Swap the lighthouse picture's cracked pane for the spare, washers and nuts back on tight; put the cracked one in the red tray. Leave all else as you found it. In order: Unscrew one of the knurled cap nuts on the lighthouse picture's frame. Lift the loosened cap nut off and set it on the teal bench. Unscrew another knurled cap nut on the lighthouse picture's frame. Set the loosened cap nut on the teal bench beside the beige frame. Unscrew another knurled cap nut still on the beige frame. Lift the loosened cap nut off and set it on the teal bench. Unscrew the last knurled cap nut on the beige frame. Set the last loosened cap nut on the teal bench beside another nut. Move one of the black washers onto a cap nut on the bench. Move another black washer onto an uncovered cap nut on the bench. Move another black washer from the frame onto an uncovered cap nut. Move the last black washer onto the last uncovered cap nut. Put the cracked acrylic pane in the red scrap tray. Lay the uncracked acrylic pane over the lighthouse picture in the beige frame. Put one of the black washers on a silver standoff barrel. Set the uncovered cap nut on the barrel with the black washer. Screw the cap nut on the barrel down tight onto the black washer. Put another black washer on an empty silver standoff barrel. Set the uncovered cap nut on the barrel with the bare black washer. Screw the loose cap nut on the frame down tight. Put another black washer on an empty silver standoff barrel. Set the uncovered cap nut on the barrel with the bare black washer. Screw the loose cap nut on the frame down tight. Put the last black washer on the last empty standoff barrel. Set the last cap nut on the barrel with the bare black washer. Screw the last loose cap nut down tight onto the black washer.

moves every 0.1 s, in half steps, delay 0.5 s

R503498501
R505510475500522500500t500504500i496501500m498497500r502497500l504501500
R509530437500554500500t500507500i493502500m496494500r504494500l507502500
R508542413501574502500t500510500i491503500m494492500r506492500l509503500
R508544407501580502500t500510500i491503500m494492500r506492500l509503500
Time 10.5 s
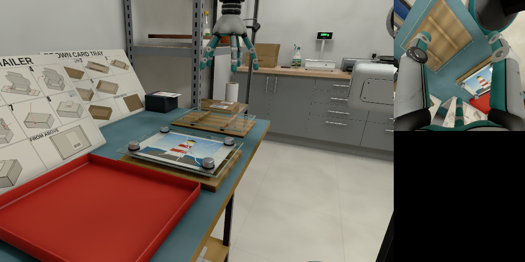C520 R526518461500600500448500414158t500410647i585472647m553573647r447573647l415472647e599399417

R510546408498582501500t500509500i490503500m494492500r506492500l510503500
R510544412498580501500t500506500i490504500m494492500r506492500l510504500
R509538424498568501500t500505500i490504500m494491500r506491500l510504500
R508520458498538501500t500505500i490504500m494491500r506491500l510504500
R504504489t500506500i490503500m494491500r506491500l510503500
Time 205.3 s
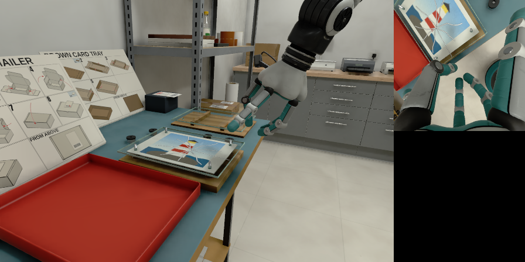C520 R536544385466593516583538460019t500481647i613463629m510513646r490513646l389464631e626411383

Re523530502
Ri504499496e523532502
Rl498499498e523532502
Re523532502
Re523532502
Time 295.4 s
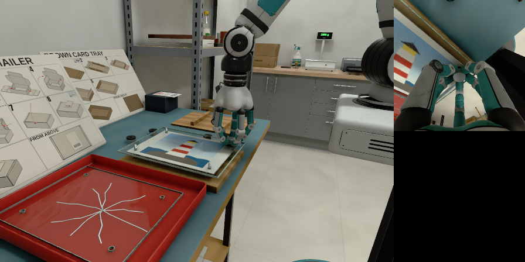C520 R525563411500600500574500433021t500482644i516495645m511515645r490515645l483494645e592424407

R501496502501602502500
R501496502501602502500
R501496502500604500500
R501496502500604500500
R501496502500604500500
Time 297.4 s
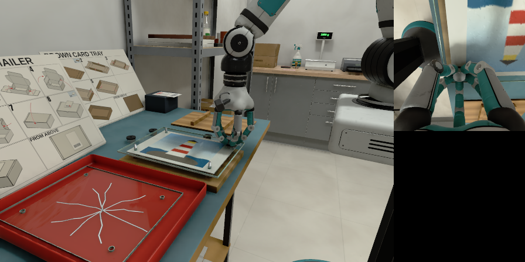C520 R525563411500600500495500600021t500482645i517495645m511515645r490515645l483494645e592424407

R503496501500600500500t500506497i491503495m492492494r506491494l510505494
R502496499500566500500t500502499i496501498m497497498r503496498l504502498
R502496499500526500500t500499500i501500500m501500500r500501500l500499500
R503496501500504500500l499500500
R503498501500494500500t500499500m500501500r499500500l499499500
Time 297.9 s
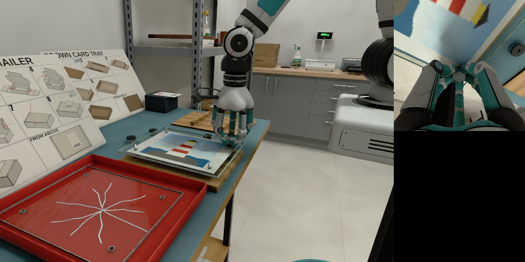C520 R525563411500600500580500559021t500482645i516495645m511515645r489515645l483494645e592424407

R503498501500462500500t500499500i500500499r499500500l499500500
R502498499500422500500t500498500i502499500m501502500r498501500l498499500
R502498499498402501500t500498500r498502500l497499500
R503498501498398501500i502499500
R504498503500396500500i501500500l499500500
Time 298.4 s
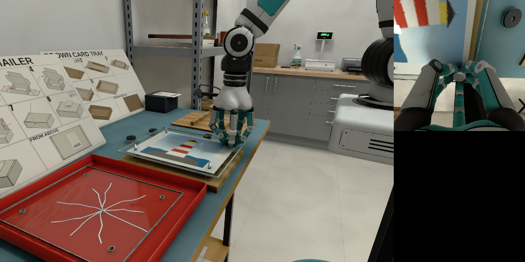C520 R525563411500600500597500524024t500481645i518494645m513516646r489517646l481494646e592424407

R503498501500396500500t500498500i502499500m501501500r499501500l499500500
R503498501500398500500t500497501i503499501m501502501r499502501l498500501
R503498501500398500500
R503498501500396500500t500498501
R503498501500396500500m501501500l499500500
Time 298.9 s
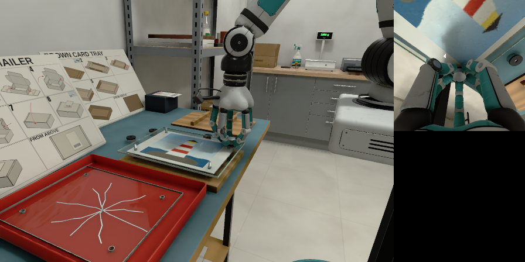C520 R525563411500600500552500585029t500478645i520493645m513518646r486518646l479492646e592424407

R503498501500398500500
R503500501500398500500
R503500501500396500500
R503498501500396500500
R503498501500398500500i501500500
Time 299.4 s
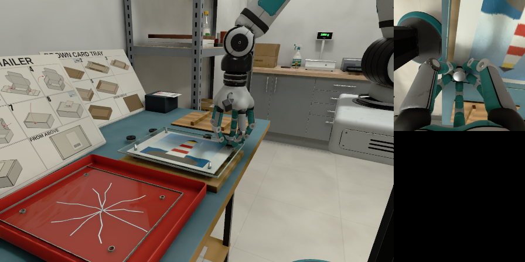C520 R525563411500600500458500591033t500475646i523493646m514520647r486520647l477492646e592424407

R503498501500398500500
R503498501499396498500
R503498501500396500500
R501498502500398500500
R503498501500398500500
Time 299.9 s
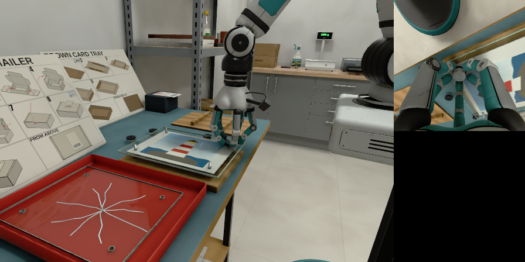C520 R525563411500600501401500516034t500475646i523493646m515520647r486520647l476492646e593424407

R503498501500396500500
R503498501500396500500
R501498502500398500500
R501500502500398500500
R502500499500396500500
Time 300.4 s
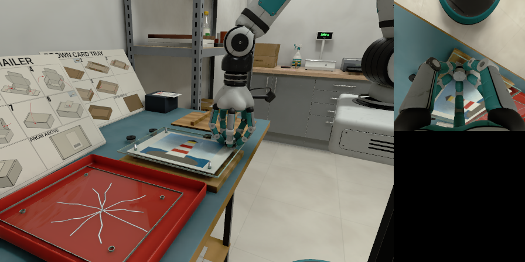C520 R525563411500600500431500427034t500475646i524493646m515520647r486520647l476492646e593424407

R502498499500396500500
R503498501500396500500
R503498501498398501500
R503498501498410501500t500502500i498500500m498498500r502498500l502500500
R503498501500450500500t500504500i496501500m497496500r503495500l504501500
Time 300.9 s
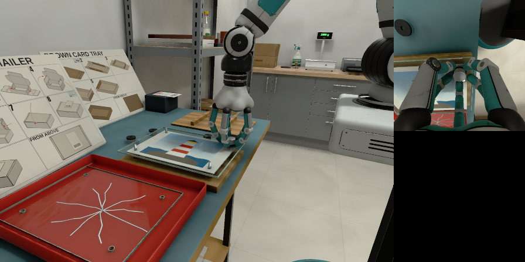C520 R525563411500600500522500402034t500475646i524493646m515520647r486520647l476492646e592424407

Rt500504500m497496500
Rt500504500i496501500m497496500r503495499l504502500
Rt500504500i496501500m497496500r504495499l504502500
Rt500504500i496501500m497496500l504501500
Rt500499500i496501500m500500499r500500499l501500500
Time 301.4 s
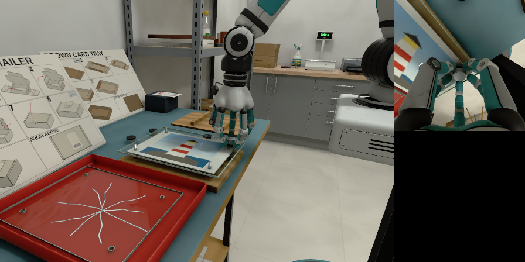C520 R525563411500600500590500456032t500476646i523492646m514519647r486519647l477492646e592424407

R501498502501514502500t500502498i497501498m497496497r503496497l504501498
R501498502501552502500t500507496i492503495m493491494r507491494l509503495
R501498502500588500500t500508496i490503494m492489494r508489494l511503494
R501498502500602500500t500508497i490504495m491489494r508489494l511503494
R501498502500604500500t500509496i488505493m490488492r508487492l513504493
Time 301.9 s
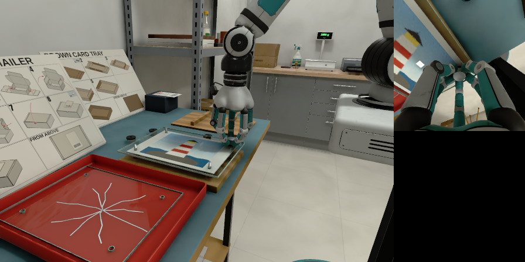C520 R525563411500600500590500457022t500481647i519494647m512515648r489515647l481494647e592424407

R502498504500604500500t500510495i487505492m489487491r509486491l514505492
R502498504500606500500
R504496503501606502500
R503496501501604502500i487505493
R503498501500604500500
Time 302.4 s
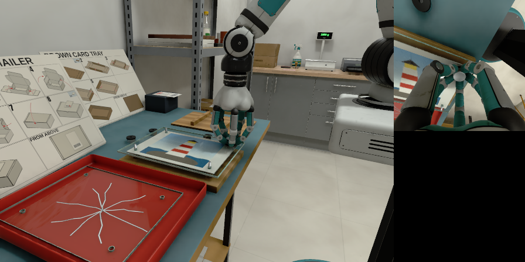C520 R525563411500600500545500411020t500482646i517494646m512514647r490514647l483494646e592424407

R504496500500604500500
R504496500500604500500
R504498500500604500500
R504496500500606500500
R504496500500606500500
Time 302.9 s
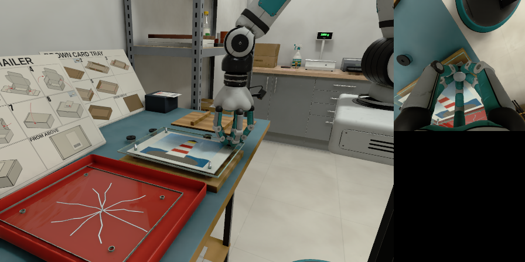C520 R525563411500600500450500413020t500482646i517494646m512514647r490514647l483494646e593424407

R504498498500604500500
R504498498500604500500i488505493m488488490r509485490
R504496498500604500500
R504498498498604501500
R502496499498606501500
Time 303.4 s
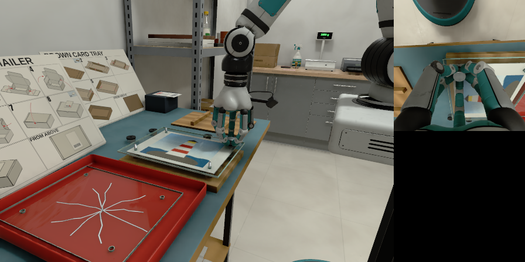C520 R525563411500600500400500494020t500482646i517494646m512514647r490514647l483495646e593424407

R502496499500586500500
R502496499500544500500
Rm487488491r506483490l513502493
Ri489507494
hold
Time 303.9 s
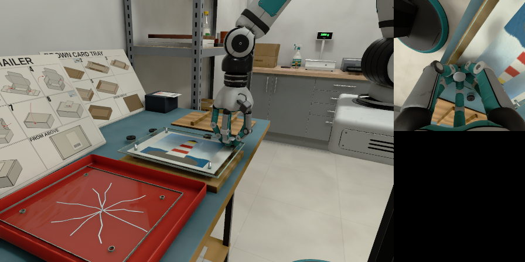C520 R525563411500600500440500580020t500482646i517494646m512514646r491515646l483495646e593424407

R503496501500518500500i489508493m486489490
R500498500500556500500
R500498500498566501500
R500496500498538501500i490509494m486489491r505482491l513501494
hold
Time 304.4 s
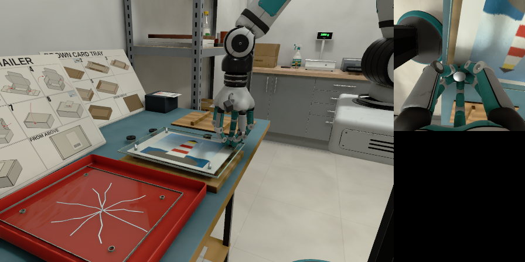C520 R525563411500600500466500594020t500482646i517493646m512514646r492515646l483496646e592424407

Rl514500494
hold
Rt500506497i494505496m492494495r503490495l508500496
Rt500501500i499500500m499499500r500499500l501500500
R503498501501498502500t500499500i501500500m500501500r500501500l499500500
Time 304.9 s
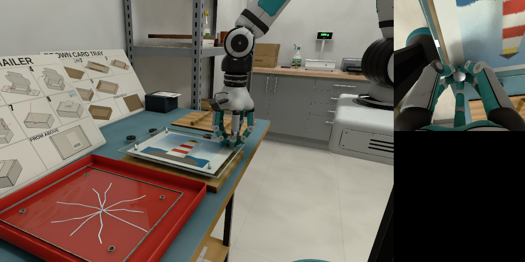C520 R525563411500600500500500600020t500482646i516493646m512514646r491515647l483496646e592424407

R503498501i501500500m500501500
R503498501500500500500t500499499m500501499r500500499l500500499
Ri501500499m500501499r499500499l499500499
Rt500496499i504499499m502503499r497503499l496498499
Rt500492500i508498500m504506500r493507499l492496499
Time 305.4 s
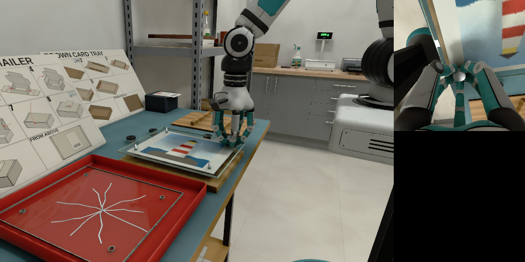C520 R525563411500600500500500600022t500481647i517493646m512515647r491516647l481496647e592424407

R503494501t500493501
R503486501500498500500t500496501i505499501m502504501r496504501l496498501
R503474501500496500500r498501501
R503464501500492500500
R485464511500488500500m500501500
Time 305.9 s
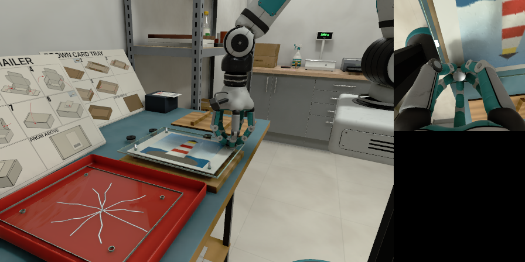C520 R525563411500600500499500600028t500478646i520492646m514517646r489518646l479494646e592424407

R456474534500486500500
R430486553500488500500
R418496561500488500500
R415498563500488500500
R416498565500488500500
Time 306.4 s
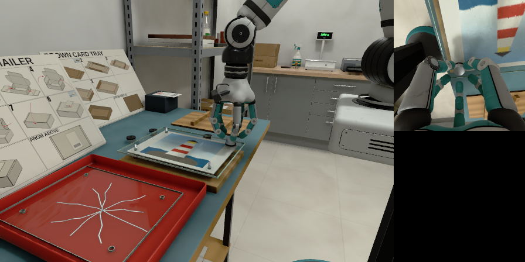C520 R525557411500600500495500600040t500472647i526491646m516522647r483523647l473492647e597423406

R416498565501488502500
R416498565501488502500
R417498564501488502500
R417498562501488502500
R417498562501488502500
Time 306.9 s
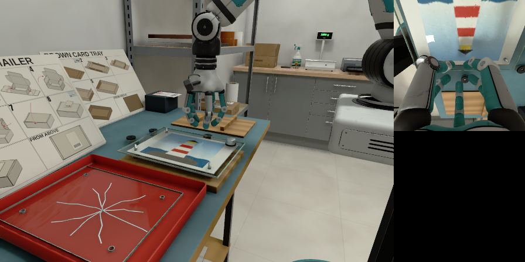C520 R504554426501600500483500599041t500472647i526491647m516522647r483523647l473492647e584427411

R415498563501488502500
R426506558501488502500
R444518545501488502500
R465520528501490502500
hold
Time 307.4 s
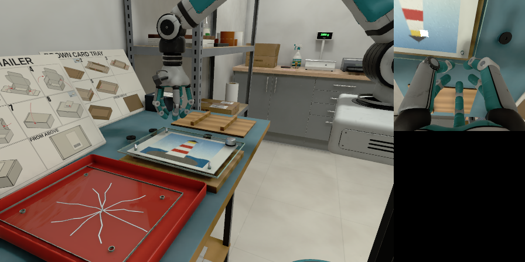C520 R480554443501600500471501596041t500472647i526491647m516522647r483523647l473492647e567439419

R501498502
hold
R503498501
R503512501
R504536498
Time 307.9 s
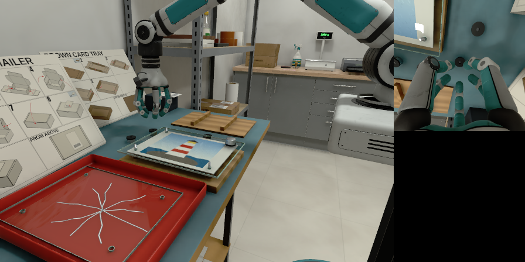C520 R464558455501600500462501592041t500472647i526491647m516522647r483523647l473492647e553454426

R504550498
R504552498
R504542498
R503530501
R503518501t500504500i497502500m498497500r502497500l504501500
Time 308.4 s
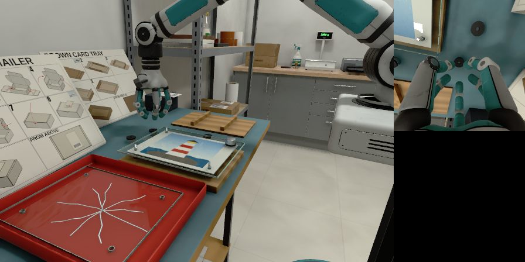C520 R464560455500600500462500592041t500472647i526491647m516522647r483523647l473492647e553455426

R503506501500498500500t500505500i496502500m497496500r503495500l505501500
Rt500505500i495502500m497496500r503495500l505501500
Rt500505500i495502500m497496500r504495500l505502500
Rt500505500i495502500m497496500r504495500l505502500
Rt500502499i497501498m498497498r503497498l504501498
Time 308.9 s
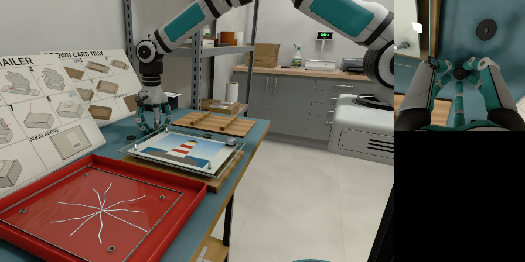C520 R464572454500600500462500592040t500472647i526491647m516522647r483523647l474492647e550460427

Rt500505497i493502496m495493496r505494496l507502496
Rt500508495i489503493m493490493r507490493l511503493
Rm493490494l511504494
R503494501500496500500l510504495
R503484501500490500500i490503495l509504495
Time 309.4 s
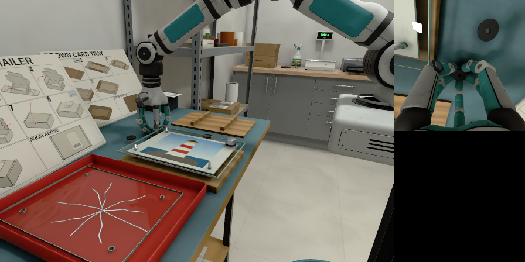C520 R464572454500600500461500592027t500479647i520494647m513518647r488517648l480494647e549460427

R503474501500474500500
R503464501500448500500
R502446499500430500500
R504424498498420501500
R517424479498414501500
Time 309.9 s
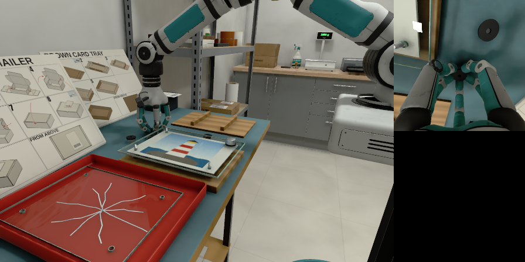C520 R464572454501600500459500591024t500480646i519494645m512517646r489516646l482494646e549460427

R539444446500410500500
R554466419500408500500m495489494r505491495l509505495
R564484406500412500500
R555496425500436500500
R529498464499470498500
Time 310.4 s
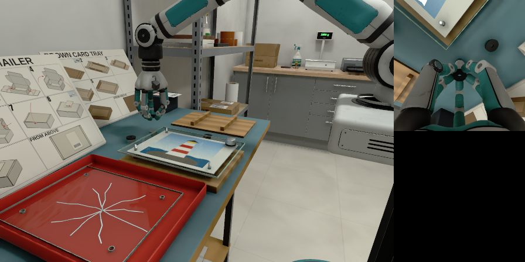C520 R464558454500600500416500554024t500480646i519494645m512517646r489516646l482494646e553455426

R508500494499494498500
hold
hold
R504522503
R505546502
